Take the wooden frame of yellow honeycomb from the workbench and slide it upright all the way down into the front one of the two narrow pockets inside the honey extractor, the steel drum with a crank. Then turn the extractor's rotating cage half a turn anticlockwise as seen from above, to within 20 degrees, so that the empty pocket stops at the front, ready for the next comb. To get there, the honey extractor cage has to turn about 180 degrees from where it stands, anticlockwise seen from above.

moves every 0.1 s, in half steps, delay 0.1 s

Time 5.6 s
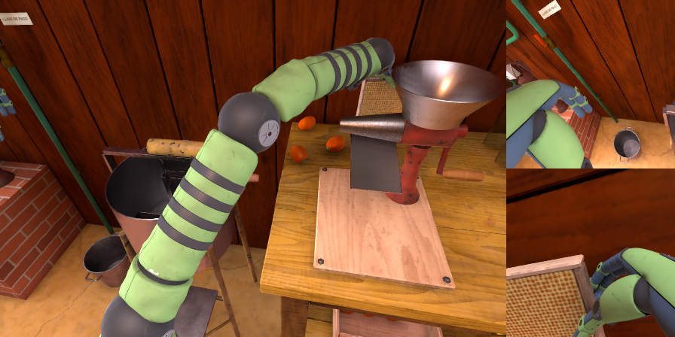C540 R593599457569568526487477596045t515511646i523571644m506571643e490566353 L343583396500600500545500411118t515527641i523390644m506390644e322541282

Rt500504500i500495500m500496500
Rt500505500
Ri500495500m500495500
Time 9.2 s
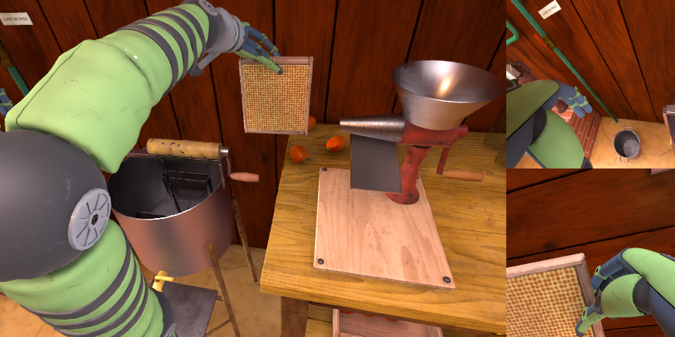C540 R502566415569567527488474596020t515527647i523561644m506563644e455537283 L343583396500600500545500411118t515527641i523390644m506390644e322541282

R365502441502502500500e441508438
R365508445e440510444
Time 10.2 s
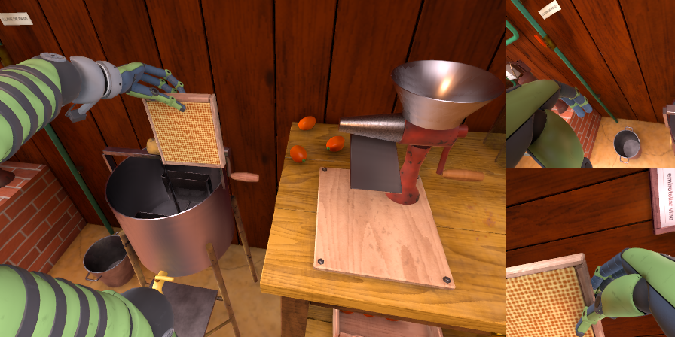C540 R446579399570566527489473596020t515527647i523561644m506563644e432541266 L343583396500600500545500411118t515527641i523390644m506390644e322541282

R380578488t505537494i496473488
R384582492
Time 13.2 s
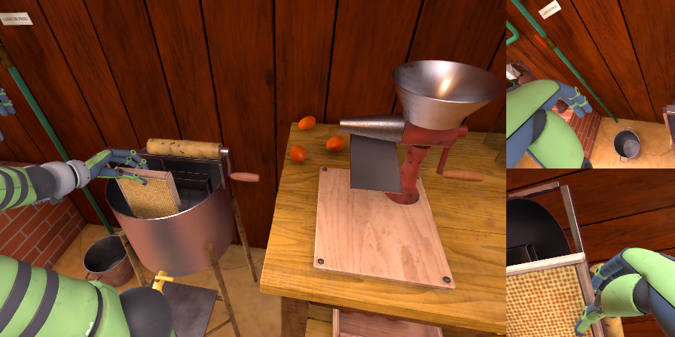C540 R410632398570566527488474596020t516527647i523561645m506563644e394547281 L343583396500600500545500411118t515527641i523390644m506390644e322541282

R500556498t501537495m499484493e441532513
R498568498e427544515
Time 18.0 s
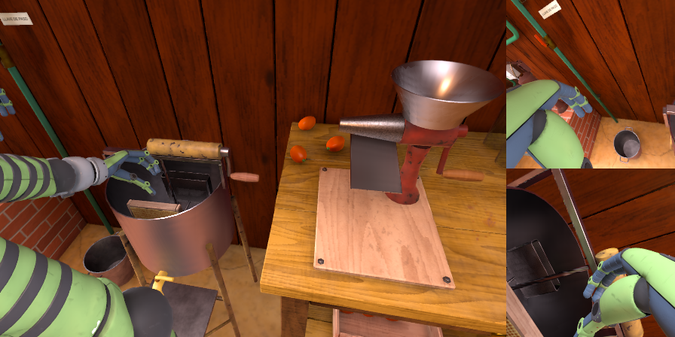C540 R418634398558579520496478597054t515506646i523575644m506575643e408540284 L343583396500600500545500411118t515527641i523390644m506390644e322541282

R614438493484508536500e625490465
R621442490486508538500e592502457
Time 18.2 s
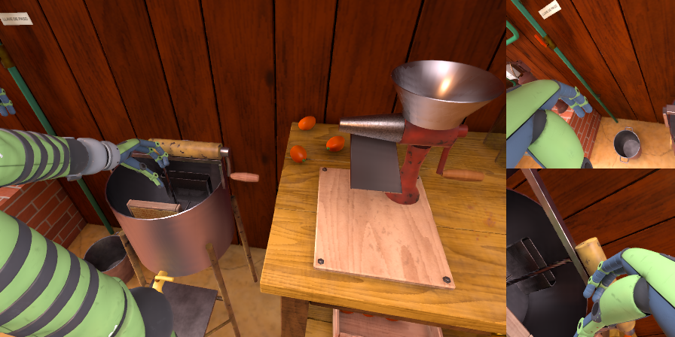C540 R427628397550585515500482598054t515506646i523575644m506575643e424536283 L343583396500600500545500411118t515527641i523390644m506390644e322541282

R629446490486510540500e585506463
R633452490486510540500e593506474
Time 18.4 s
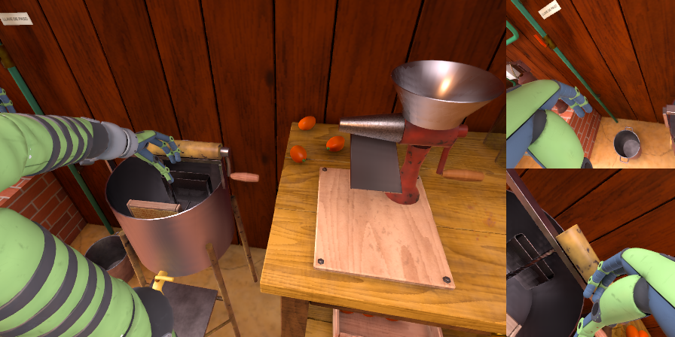C540 R436623396541591510504487599054t515506646i523575644m506575643e433536279 L343583396500600500545500411118t515527641i523390644m506390644e322541282

R637462493486508540500e605508490
R640472497484508540500
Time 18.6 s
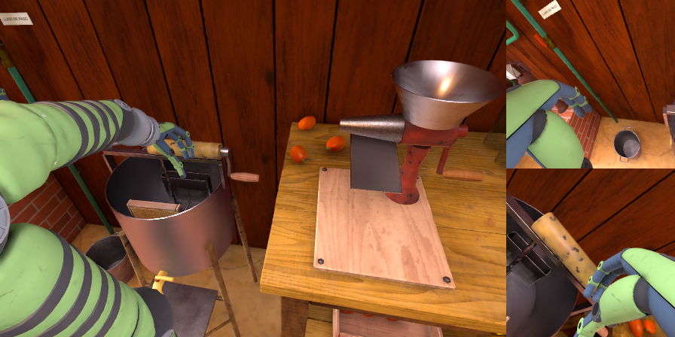C540 R446619395529595505508492599054t515506646i523575644m506575643e440537277 L343583396500600500545500411118t515527641i523390644m506390644e322541282

R642484508484508540500
R638502525484510538500
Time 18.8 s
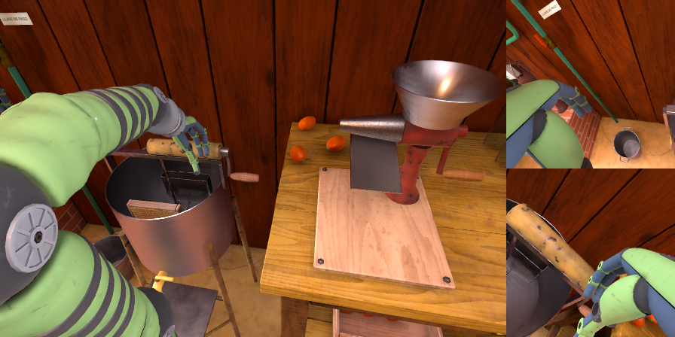C540 R454617395521598502510496599054t515506646i523575644m506575643e450538276 L343583396500600500545500411118t515527641i523390644m506390644e322541282

R626522546486508536500
R605548565487508534500
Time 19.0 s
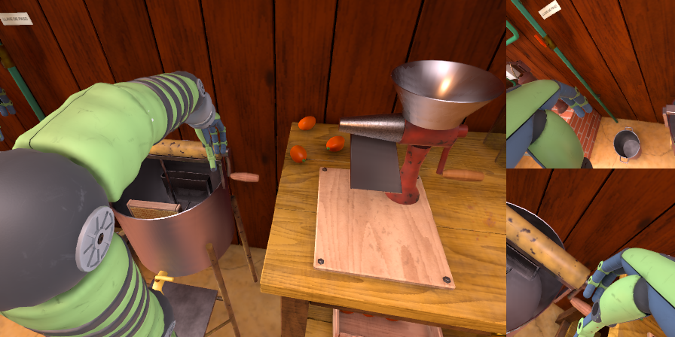C540 R465616395508600497513502599054t515506646i523575644m506575643e459538280 L343583396500600500545500411118t515527641i523390644m506390644e322541282

R584572574487508530500
R554596567490506527500
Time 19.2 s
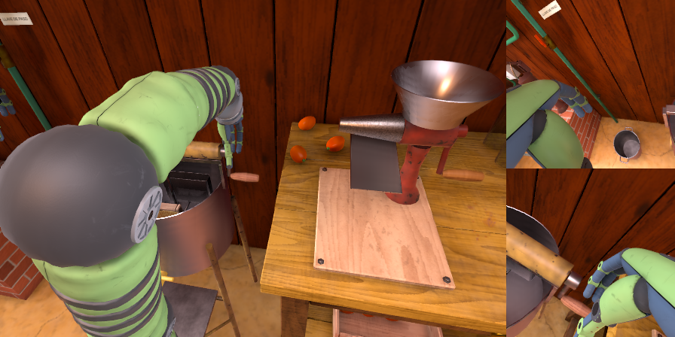C540 R475618399497600493514508599054t515506646i523575644m506575643e465538288 L343583396500600500545500411118t515527641i523390644m506390644e322541282

R531608551493506521500
R510606528496504514500
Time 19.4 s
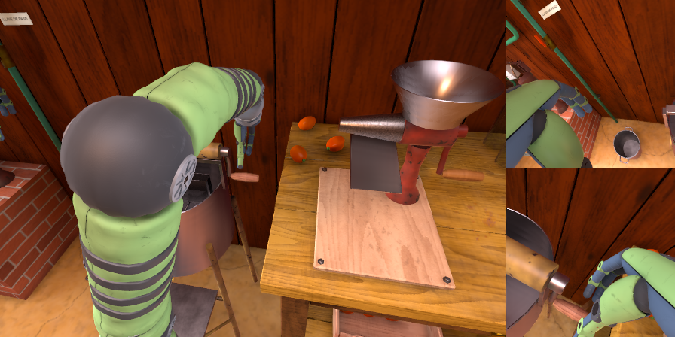C540 R482627407486598488516514598054t515506646i523575644m506575643e470539300 L343583396500600500545500411118t515527641i523390644m506390644e322541282

R498594510
R490578496 L499498496
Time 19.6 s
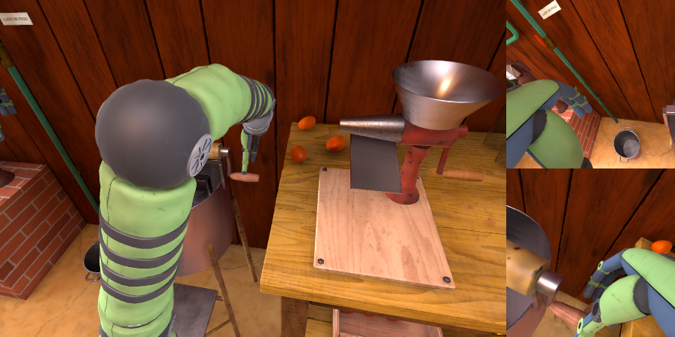C540 R483636410480597486516517597054t515506646i523575644m506575643e471540308 L343583396500600500545500411118t515527641i523390644m506390644e322541282

R489566492
R489554492
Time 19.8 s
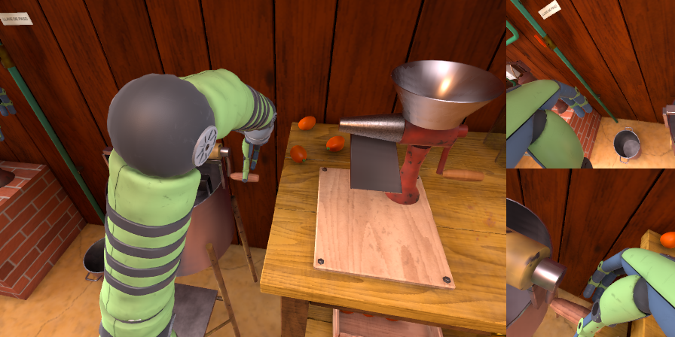C540 R483643411480597486516517597054t515506646i523575644m506575643e472540312 L343583396500600500545500411118t515527641i523390644m506390644e322541282

R491542493
R493524495
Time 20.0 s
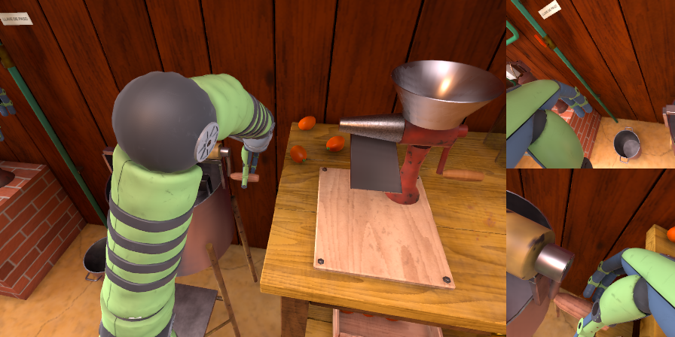C540 R482649410480597486516517597054t515506646i523575644m506575643e472541314 L343583396500600500545500411118t515527641i523390644m506390644e322541282

R497510495
hold
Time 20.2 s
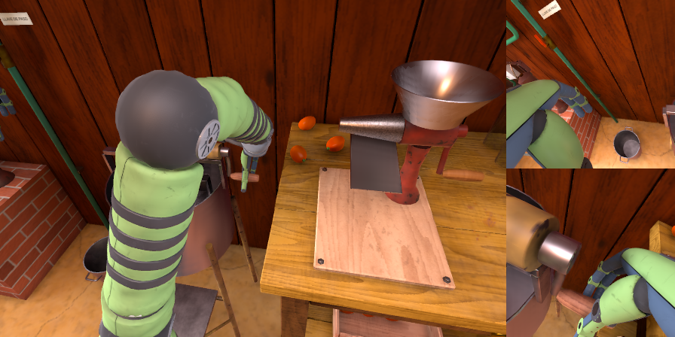C540 R481651410480597486516517597054t515506646i523575644m506575643e472541315 L343583396500600500545500411118t515527641i523390644m506390644e322541282

hold
R499498494t500503500i500496499m500497500
R497498491t500505501i500495500m500496501
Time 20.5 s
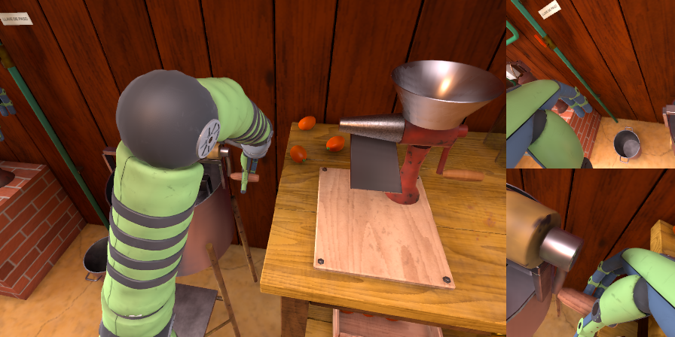C540 R481652410480597486516517597054t515506646i523575644m506575643e472541315 L343583396500600500545500411118t515527641i523390644m506390644e322541282

R498496488t500505500i500495500m500496500
R498496488t500505500i500496500m500495500
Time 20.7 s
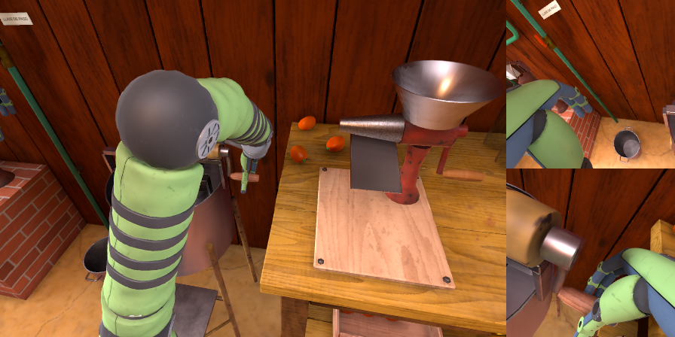C540 R481652409480597486516517597048t515509646i523572644m506573644e472541315 L343583396500600500545500411118t515527641i523390644m506390644e322541282

R498496486t499500500i500499500m500499500
R496498485t500509501i500493499m500496499
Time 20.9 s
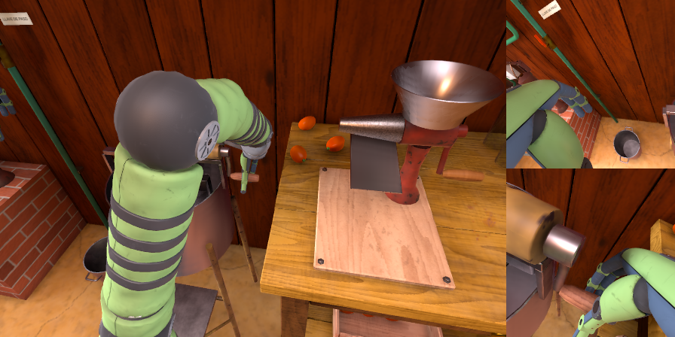C540 R481652408480597486516517597042t515513646i523570644m506570644e472541314 L343583396500600500545500411118t515527641i523390644m506390644e322541282

R496496485t500501500i500498500m500498500
R497496483t500508500i500496499m500498499
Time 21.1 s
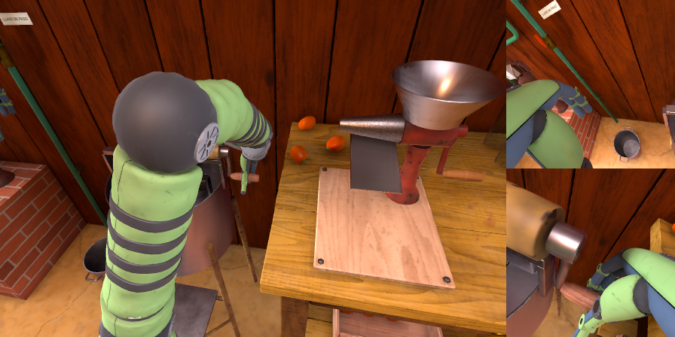C540 R481652407480597486516517597040t515514647i523568644m506569644e472540313 L343583396500600500545500411118t515527641i523390644m506390644e322541282

R496494475t500498500i500501501m500499501
R493494467t500498500
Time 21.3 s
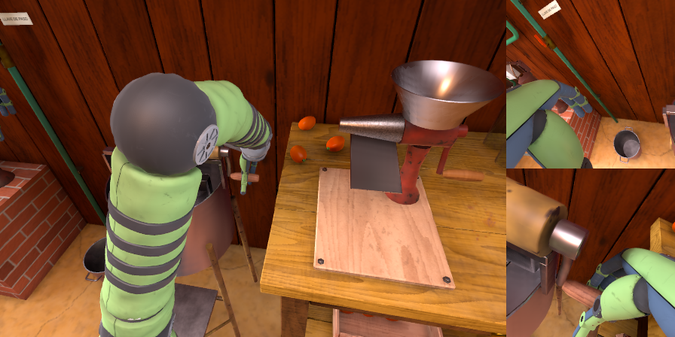C540 R480652406480597486516517597035t515517647i523566643m506567643e472540312 L343583396500600500545500411118t515527641i523390644m506390644e322541282

R491488456i500499500
R488484448
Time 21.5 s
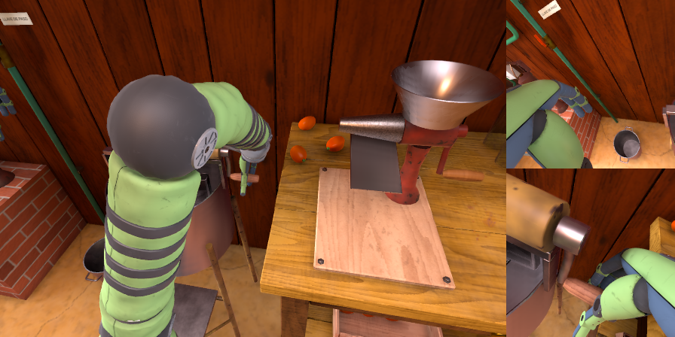C540 R480652405480597486516517597035t515518647i523569644m506567644e472540310 L343583396500600500545500411118t515527641i523390644m506390644e322541282

R488474444i500496499
R488466444i500495499
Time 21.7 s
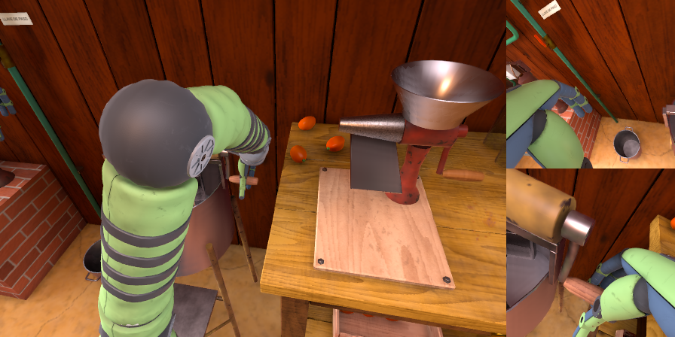C540 R479651400480597486516517597038t515515647i523570645m506567644e472540306 L343583396500600500545500411118t515527641i523390644m506390644e322541282

R490456446i500494499
R489448452i500495498
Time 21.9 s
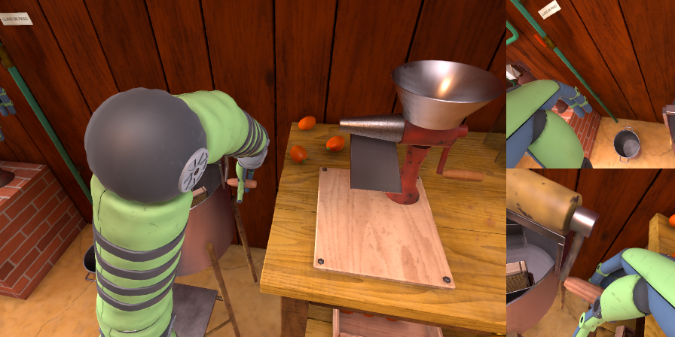C540 R479650397480597486516518597038t515515647i523570645m506567644e471539300 L344583396500600500545500411118t515527641i523390644m506390644e322541282

R491444456i500496498
R492442460
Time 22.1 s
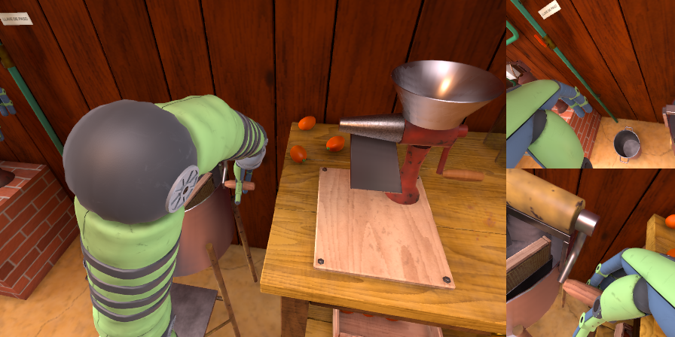C540 R478646391480597486516518597037t515515647i523567644m506567644e469539294 L343583396500600500545500411118t515527641i523390644m506390644e322541282

R495442469
R496444475
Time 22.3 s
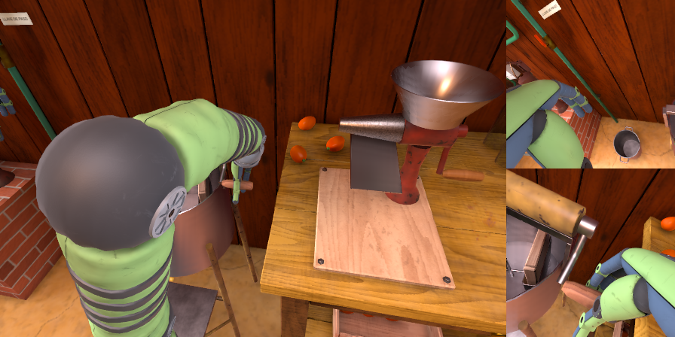C540 R477641388480597486516517597036t515515647i523565643m506567644e468539288 L343583396500600500545500411118t515527641i523390644m506390644e322541282

R497448483
R498454488i499500500
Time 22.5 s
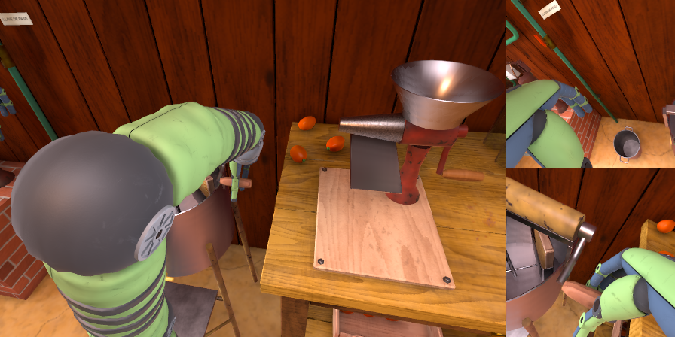C540 R476637386480597486516517597036t515515647i523565643m506567644e466539284 L343583396500600500545500411118t515527641i523390644m506390644e322541282

R499462494
R499472496i499501500
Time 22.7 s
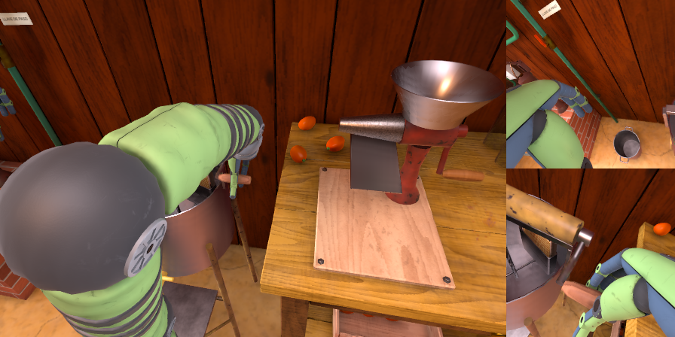C540 R476633385480597486516517597036t515515647i523565643m506567644e465540281 L343583396500600500545500411118t515527641i523390644m506390644e322541282

Ri500501500
hold
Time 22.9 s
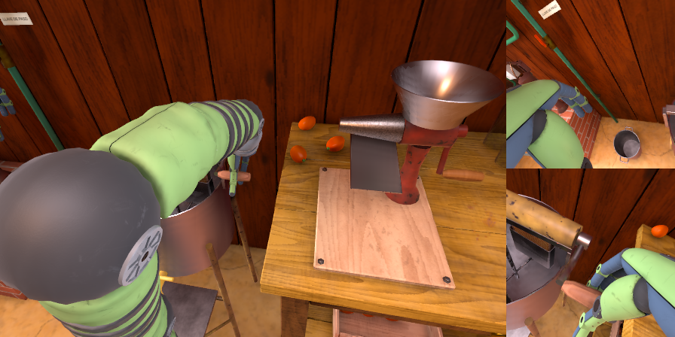C540 R476630385480597486516517597036t515515647i522565643m506567644e465540280 L343583396500600500545500411118t515527641i523390644m506390644e322541282

hold
hold
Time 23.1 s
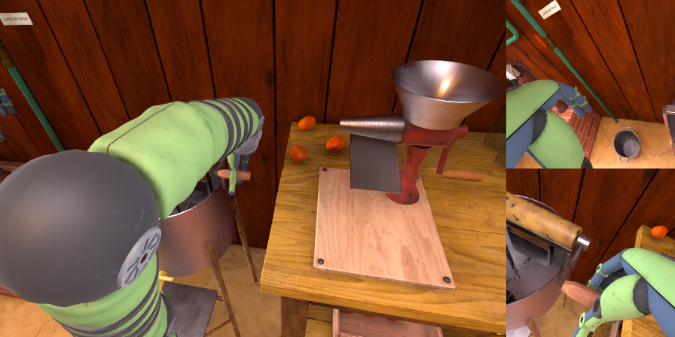C540 R476629385480597486516517597036t515515647i523567644m506567644e465540280 L343583396500600500545500411118t515527641i523390644m506390644e322541282

Ri501500501
Ri501501501
R498496498
hold
hold
R498498498
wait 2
R500498502t500494499i499505499m500506499
R499500506t500488499i499511500m500511500
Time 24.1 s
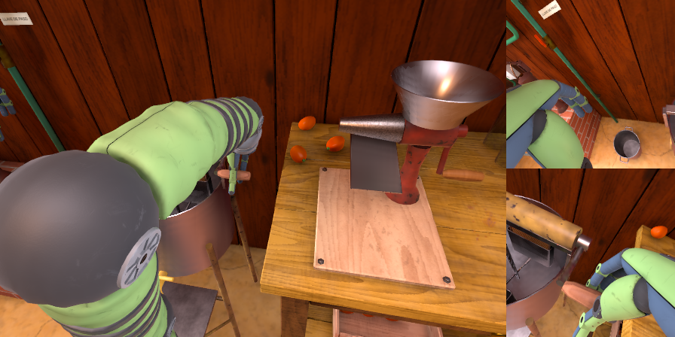C540 R476629385480597486516517597037t515515647i524567644m506567644e465540280 L343583396500600500545500411118t515527641i523390644m506390644e322541282

R500500510t500489499i500510500m500511500
R500500510
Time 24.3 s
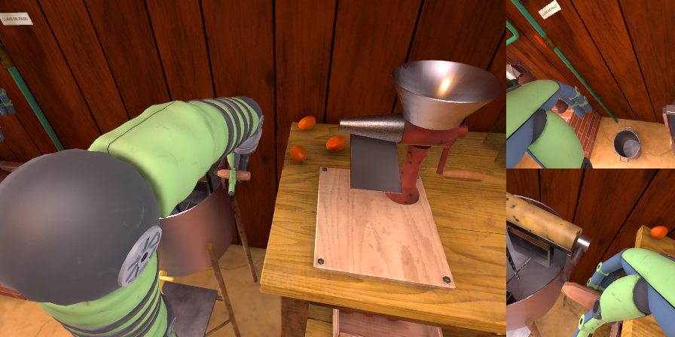C540 R476629385480597486516517597047t515510646i523573644m506572644e465540280 L343583396500600500545500411118t515527641i523390644m506390644e322541282

R503490509
R503480505
